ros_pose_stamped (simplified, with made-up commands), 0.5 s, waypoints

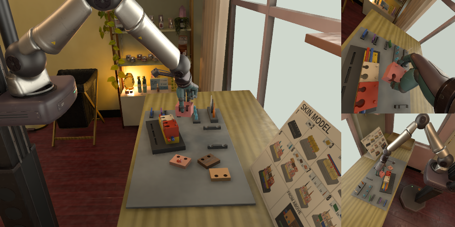R 562 190 154, 1 0 -100, 28 96 0, 47, tips 15 16 124, 24 78 125, 6 78 125, -10 42 56, -22 41 51. Base. Camera 516 -834 615, -1 90 -43, 100 -1 -4
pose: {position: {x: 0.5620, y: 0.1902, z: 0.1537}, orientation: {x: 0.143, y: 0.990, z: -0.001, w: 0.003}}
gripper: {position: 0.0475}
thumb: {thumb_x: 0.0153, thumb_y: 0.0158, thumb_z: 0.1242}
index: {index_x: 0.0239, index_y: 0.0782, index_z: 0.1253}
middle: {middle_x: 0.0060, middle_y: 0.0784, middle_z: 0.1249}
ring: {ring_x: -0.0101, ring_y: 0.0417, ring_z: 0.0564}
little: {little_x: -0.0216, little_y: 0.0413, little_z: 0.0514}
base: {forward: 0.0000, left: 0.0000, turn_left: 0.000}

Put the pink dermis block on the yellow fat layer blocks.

pose: {position: {x: 0.5274, y: 0.2204, z: 0.1560}, orientation: {x: 0.356, y: 0.934, z: -0.002, w: 0.001}}
gripper: {position: 0.0326}
thumb: {thumb_x: 0.0171, thumb_y: 0.0459, thumb_z: 0.1172}
index: {index_x: 0.0226, index_y: 0.0613, index_z: 0.1222}
middle: {middle_x: 0.0054, middle_y: 0.0635, middle_z: 0.1210}
ring: {ring_x: -0.0100, ring_y: 0.0432, ring_z: 0.0557}
little: {little_x: -0.0215, little_y: 0.0419, little_z: 0.0506}
base: {forward: -0.0001, left: 0.0000, turn_left: 0.000}
